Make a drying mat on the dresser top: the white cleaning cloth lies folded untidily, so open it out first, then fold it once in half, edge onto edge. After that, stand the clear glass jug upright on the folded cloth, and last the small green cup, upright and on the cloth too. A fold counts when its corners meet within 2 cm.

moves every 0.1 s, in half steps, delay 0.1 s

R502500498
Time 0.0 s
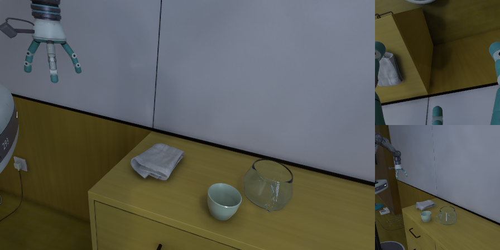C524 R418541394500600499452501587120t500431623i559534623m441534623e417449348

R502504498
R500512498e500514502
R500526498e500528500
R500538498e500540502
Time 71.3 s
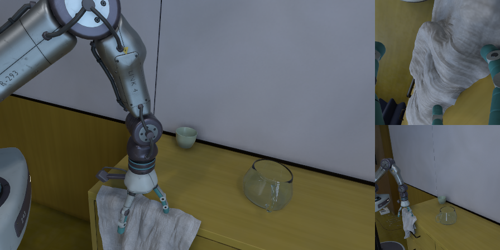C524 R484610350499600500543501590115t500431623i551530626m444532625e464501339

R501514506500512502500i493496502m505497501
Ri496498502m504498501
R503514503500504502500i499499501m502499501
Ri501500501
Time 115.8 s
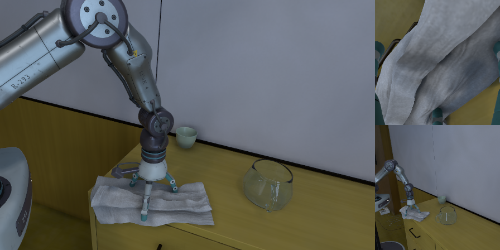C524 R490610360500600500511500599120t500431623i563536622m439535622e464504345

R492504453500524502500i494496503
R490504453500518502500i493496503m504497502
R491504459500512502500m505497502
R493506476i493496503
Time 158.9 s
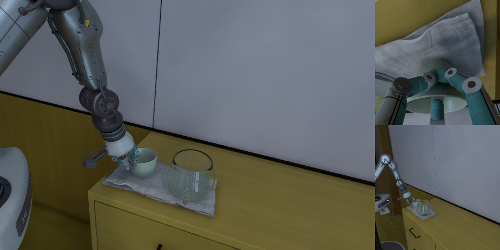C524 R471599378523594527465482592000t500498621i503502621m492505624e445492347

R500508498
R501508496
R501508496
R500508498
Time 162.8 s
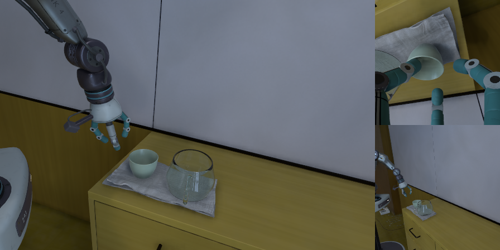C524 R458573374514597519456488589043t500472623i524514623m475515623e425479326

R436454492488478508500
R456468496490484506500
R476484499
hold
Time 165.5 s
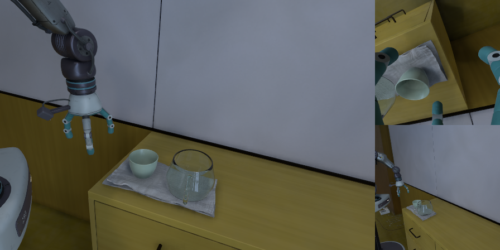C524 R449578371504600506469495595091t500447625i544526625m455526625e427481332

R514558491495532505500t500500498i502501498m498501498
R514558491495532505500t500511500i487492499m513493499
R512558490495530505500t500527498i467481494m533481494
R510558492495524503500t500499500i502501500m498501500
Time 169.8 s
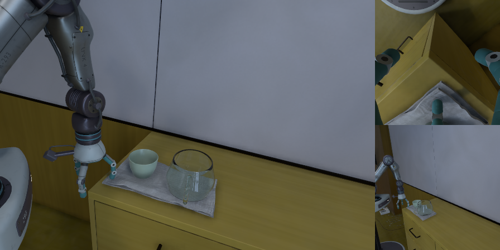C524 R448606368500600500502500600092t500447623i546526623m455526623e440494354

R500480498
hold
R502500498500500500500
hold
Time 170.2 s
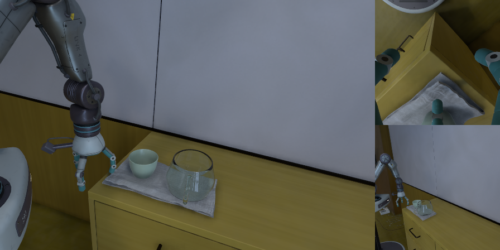C524 R448601368500600500502500600093t500447623i546526623m455526623e438491350

hold
hold
R498500500
hold
R500498500
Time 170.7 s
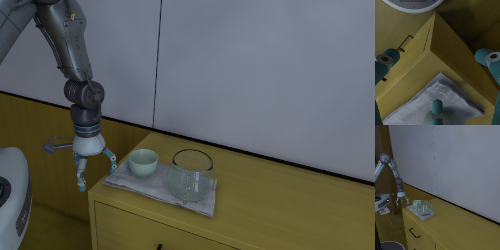C524 R448601368500600500502500600093t500447623i546526623m454526623e438491350

hold
hold
hold
R498484500t500488500i510506500m489506500
R496464501502500498500t500485500i514508500m486508500
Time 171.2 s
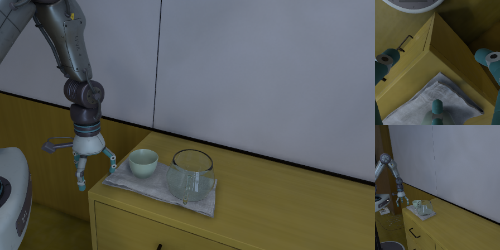C524 R448601369500600500502500600093t500447623i546526623m454526623e438491350

R492444500505500497500
R489428502505498497500
R489418504505498497500t500498500
R489414504504500499500
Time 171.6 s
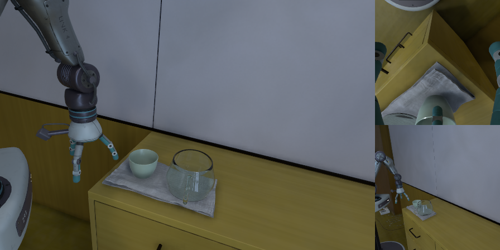C524 R446588370502600503501496600120t500432623i560535623m441534623e429482336

R491418504504500499500
R491426502504500499500
R494444501504500499500
R496462501
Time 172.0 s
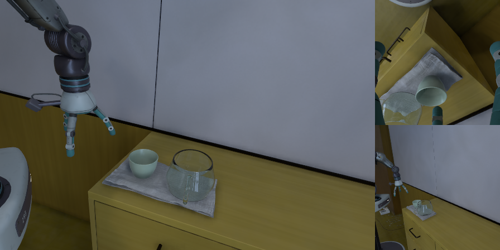C524 R444571370504600507501493600120t500431623i560535623m440534623e422479324

R500480502
hold
hold
hold
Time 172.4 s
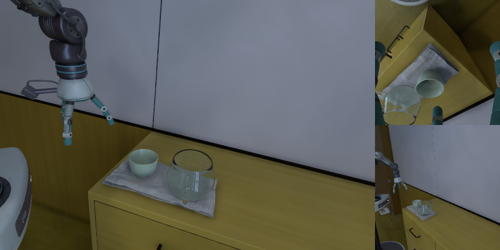C524 R444567371504600508501492600120t500431623i560535623m440534623e421479323

hold
hold
hold
hold
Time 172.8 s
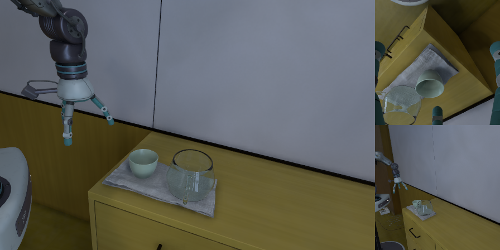C524 R444567371504600507501492600120t500431623i560535623m440534623e421479323

hold
R500500498
hold
hold
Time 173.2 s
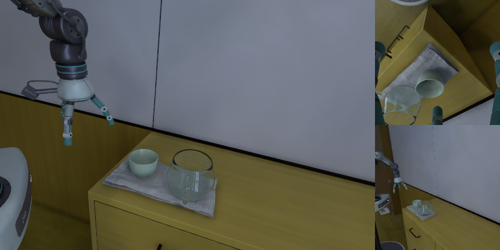C524 R444567371504600507501492600120t500431623i560535623m440534623e421479323

done
